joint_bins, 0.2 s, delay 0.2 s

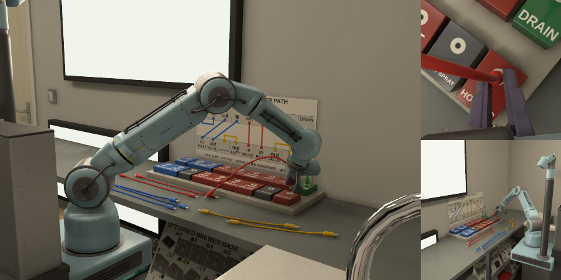R joints 50 48 13 78 16 67 -124, 600 -326 90, 44 44 -79, 71 -70 1, 12. Torso joints 539. Base. Camera -575 -856 474, 79 58 -19, 59 -81 2

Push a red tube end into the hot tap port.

130 130 130 128 129 129 126 0 128 128 128 128
